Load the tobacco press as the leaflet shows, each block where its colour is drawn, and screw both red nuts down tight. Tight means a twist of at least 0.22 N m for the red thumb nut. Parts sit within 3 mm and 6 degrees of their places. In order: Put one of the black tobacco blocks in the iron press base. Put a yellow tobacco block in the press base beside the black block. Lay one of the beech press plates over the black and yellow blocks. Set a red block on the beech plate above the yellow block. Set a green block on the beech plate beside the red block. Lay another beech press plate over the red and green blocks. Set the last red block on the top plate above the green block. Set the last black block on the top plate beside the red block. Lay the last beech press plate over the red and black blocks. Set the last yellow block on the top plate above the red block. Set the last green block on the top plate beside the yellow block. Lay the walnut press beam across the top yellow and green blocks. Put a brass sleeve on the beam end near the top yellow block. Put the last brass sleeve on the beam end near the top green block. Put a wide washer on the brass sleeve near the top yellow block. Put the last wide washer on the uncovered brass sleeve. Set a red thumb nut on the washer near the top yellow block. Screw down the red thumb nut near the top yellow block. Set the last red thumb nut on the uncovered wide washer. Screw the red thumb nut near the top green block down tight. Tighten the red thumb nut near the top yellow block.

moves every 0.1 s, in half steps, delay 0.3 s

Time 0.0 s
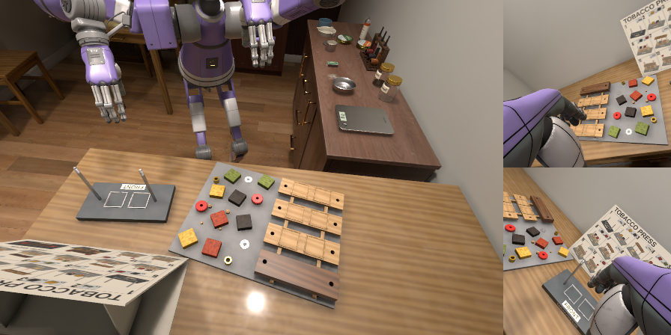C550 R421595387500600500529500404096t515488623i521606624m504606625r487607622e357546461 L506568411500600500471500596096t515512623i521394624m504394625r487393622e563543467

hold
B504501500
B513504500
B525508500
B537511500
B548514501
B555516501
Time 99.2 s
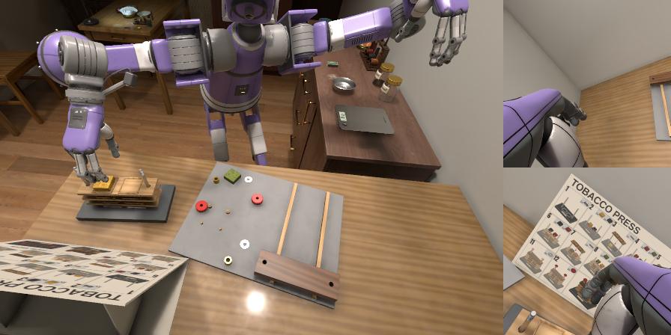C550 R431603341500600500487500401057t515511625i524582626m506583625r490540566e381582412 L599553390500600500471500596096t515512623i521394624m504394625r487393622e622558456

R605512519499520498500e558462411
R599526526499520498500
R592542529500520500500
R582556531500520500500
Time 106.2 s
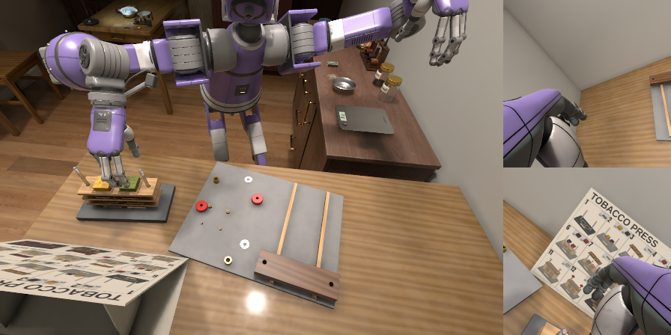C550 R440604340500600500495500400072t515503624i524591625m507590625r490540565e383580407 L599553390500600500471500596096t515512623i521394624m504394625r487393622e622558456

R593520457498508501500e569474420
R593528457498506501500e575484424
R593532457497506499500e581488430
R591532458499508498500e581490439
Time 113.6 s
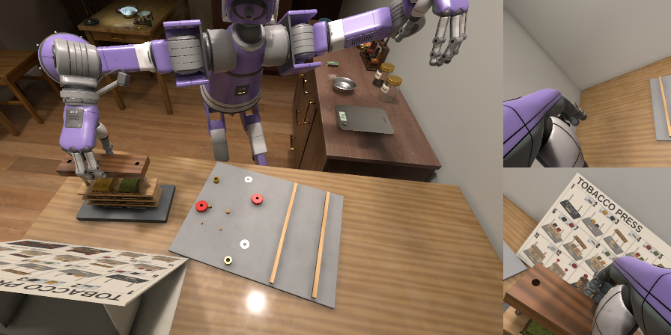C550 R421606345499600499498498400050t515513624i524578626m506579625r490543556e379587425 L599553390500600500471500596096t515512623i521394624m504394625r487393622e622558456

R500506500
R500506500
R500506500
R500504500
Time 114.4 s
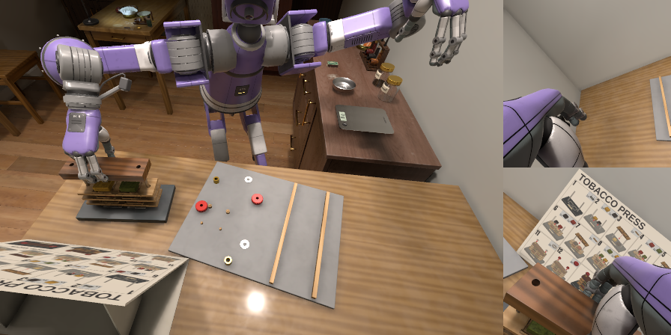C550 R421609345499600499498499400050t515513624i524578626m506579625r490543556e379587426 L599553390500600500471500596096t515512623i521394624m504394625r487393622e622558456

R500514500
R500528500
R500538500
R500540500
R500534500
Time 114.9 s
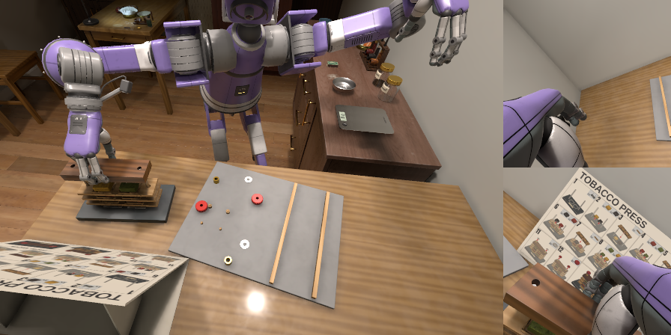C550 R421612345499600499498499400050t515513624i524578626m506578625r490543556e379588427 L599553390500600500471500596096t515512623i521394624m504394625r487393622e622558456

R500524500
R500510500
hold
hold
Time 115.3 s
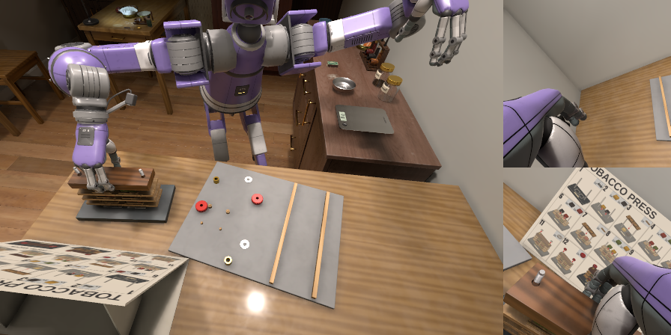C550 R421619345499600499498499400050t515513624i524578626m506578625r490543556e378588429 L599553390500600500471500596096t515512623i521394624m504394625r487393622e622558456

Rt501521497i499489498m500490497
Rt500507500i500496500m500496500
R500498500t500499500i500501500m500501500
Rt500499500i500502500
R500496500t500499500i500502500m500502500
R500494500t500498500i500502500m500502500
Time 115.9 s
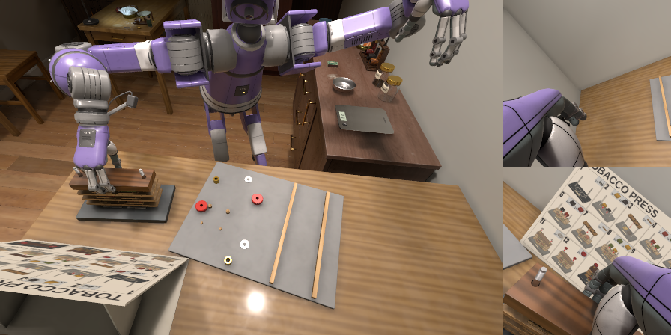C550 R421620345499600499498499400053t515511625i524579626m506579626r490543556e378588430 L599553390500600500471500596096t515512623i521394624m504394625r487393622e622558456

R500484500t500495500i500505500m500506500r500499502
R502472499t500497500m500505500r500499505e502504488
R507446497t500499500r500499505e502498473
R520428490500496500500r500499505e505486455
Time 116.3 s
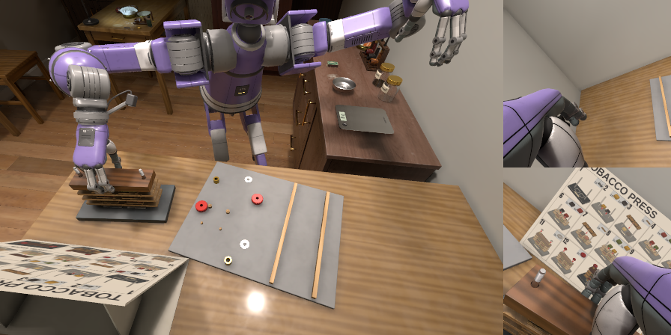C550 R421618345499600498498498400058t515509624i524582626m506582626r490543556e378588429 L599553390500600500471500596096t515512623i521394624m504394625r487393622e622558456

R548442474502492499500r500499505
R573466457500488500500t500501500r500499505
R590486450500484500500
R592498449500484500500
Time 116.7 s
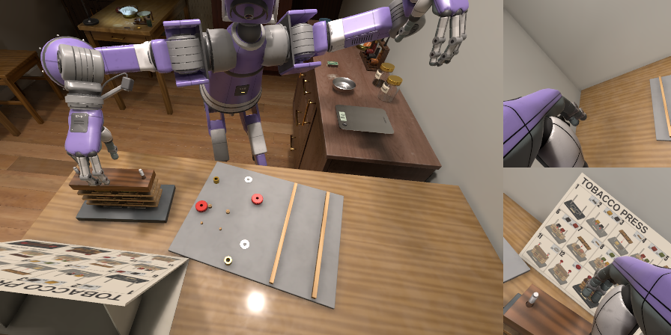C550 R426605342500600499501499400063t515507624i524585626m506586626r490541562e379585420 L598553391500600500471500596096t515512623i521394624m504394625r487393622e622557457

R592510449500484500500
R592520449500484500500
R590528450500484500500
R586536451499484498500e543484437
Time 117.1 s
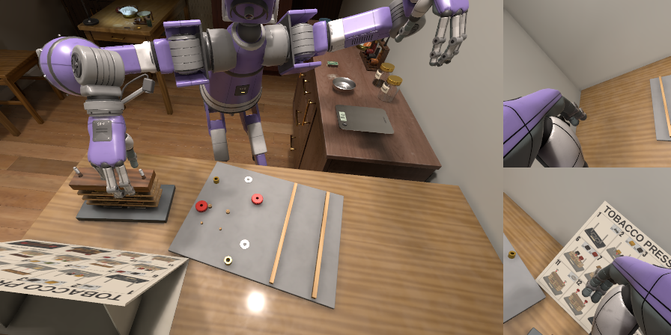C550 R445604331499600499513499401062t515508624i524585626m506586626r490540566e386578401 L599553390500600500471500596096t515512623i521394624m504394625r487393622e622557457

R582548453499484498500
R580552454499484498500
R578556457500484500500
R575556456500484500500
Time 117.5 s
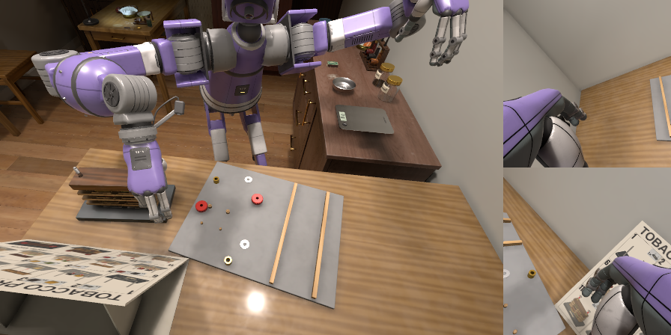C550 R464612320500600500525500403062t515508624i524585626m506586626r490540566e396575386 L599553390500600500471500596096t515512623i521394624m504394625r487393622e622557457

R575556456499484498500
R575556456497484499500
R572556459497486499500e560512458
R563554463499488498500
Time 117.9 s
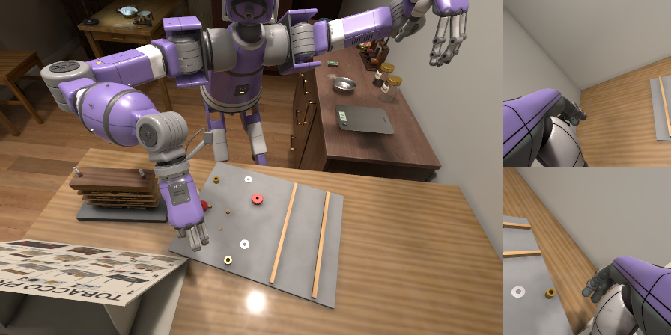C550 R481624311500600501536501407062t515508624i524585626m506586626r490540566e408577374 L599553390500600500471500596096t515512623i521394624m504394625r487393622e622557457

R538546476500492500500
R515540489
R501520497
R498508501497500499500
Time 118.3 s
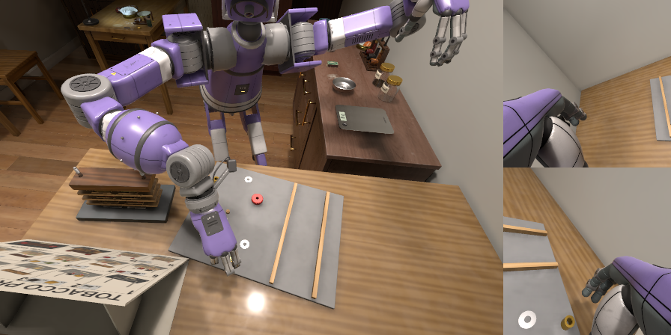C550 R494636304500600501545501411062t515508624i524585626m506586626r490540566e420580366 L599553390500600500471500596096t515512623i521394624m504394625r487393622e623557457

hold
hold
R498500501t500502500i500498500m500497500
R496502502t500505500i500496500m500495500
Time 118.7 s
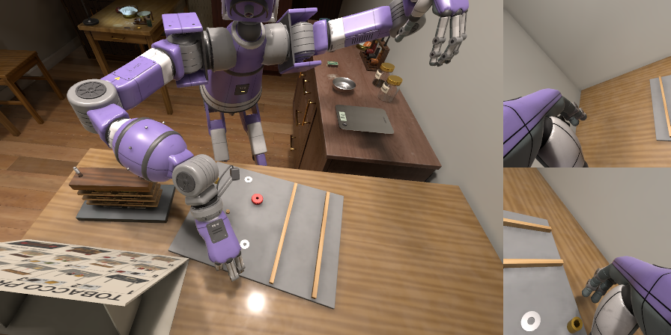C550 R495639303500600500545500411062t515508624i524585626m506586626r490540566e420582366 L599553390500600500471500596096t515512623i521394624m504394625r487393622e623557457

R498504501i500496500m500495500
Rt500504500i500495500m500495500
R500504500t500504500i500495500m500494500
Rt500504500i500495500m500494500
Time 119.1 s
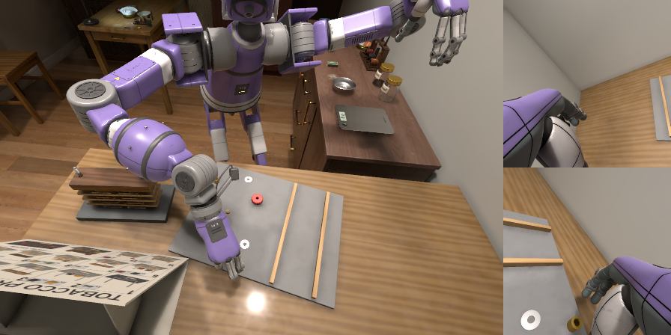C550 R494639304500600500545500411057t515511624i524582626m506582626r490540566e420582366 L599553390500600500471500596096t515512623i521394624m504394625r487393622e623557457

R500504500t500504500i500495500m500494500
R500504500t500504500i500494500m500494500
R500504500t500504500i500494500m500494500
R500506500t500504500i500494500m500494500
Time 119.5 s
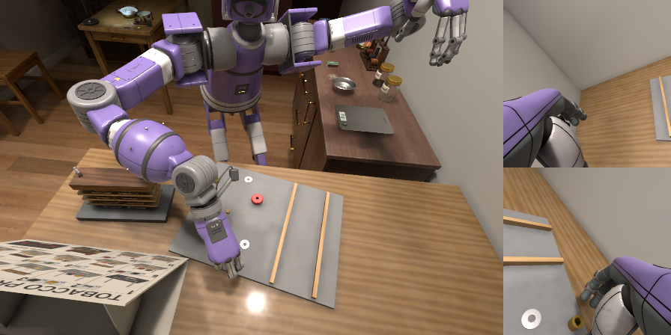C550 R494640304500600500545500411046t515515625i524577626m506575626r490540566e420582366 L599553390500600500471500596096t515512623i521394624m504394625r487393622e623557457

R500514500t500505500i500494500m500494500
R500520500t500505500i500494500m500494500
R500520500t500505500i500494500m500494500
R500516500t500505500i500494500m500494500
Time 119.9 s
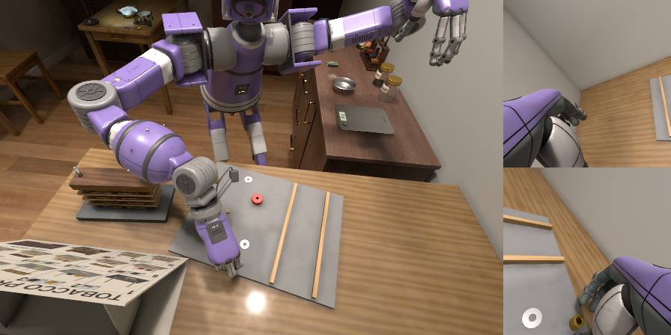C550 R494641304500600500545500411034t515520625i524570626m506568626r490540566e420583366 L599553390500600500471500596096t515512623i521394624m504394625r487393622e623557457

Rt500505500i500494500m500494500
Rt500505500i500494500m500494500
Rt500506500i500494500m500494500
Rt500506500i500493500m500494500
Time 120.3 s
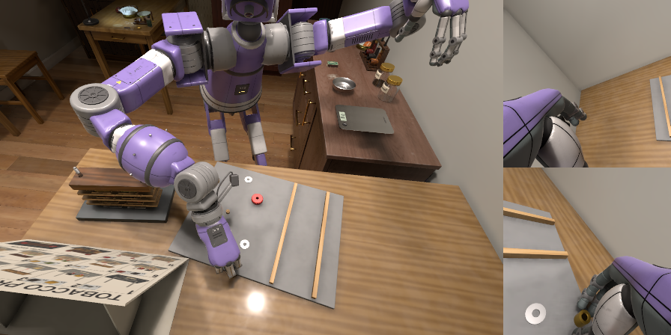C550 R494645304500600500545500411021t515526625i524562626m506561626r490540566e420584366 L599553390500600500471500596096t515512623i521394624m504394625r487393622e623557457

Rt500501499i500493499m500494499
Rt500504499i499497499m500498498
Rt500510497i498497498m500497497r500500499
R498500501t501515496i498497498m500496497r500500497
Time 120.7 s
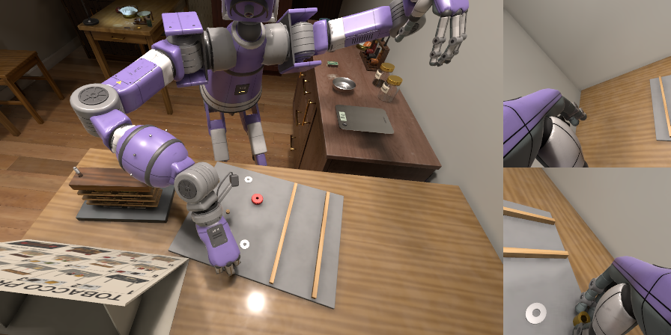C550 R494645304500600500545500411010t515529625i525555626m506554627r490540566e420585366 L599553390500600500471500596096t515512623i521394624m504394625r487393622e623557457

R487492505t501515496i499495498
R474484511t501513497i499494498r500500497
R455470521t501512497r500500497
R436458529m499494497
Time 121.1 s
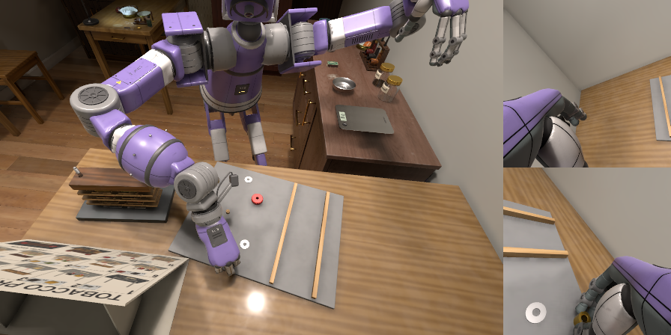C550 R493644304500600500545500411009t515531624i524556626m506555625r490540563e419584366 L599553390500600500471500596096t515512623i521394624m504394625r487393622e623557457

R425448533r500500497
R421446535
R418444538r500501497
R420446537
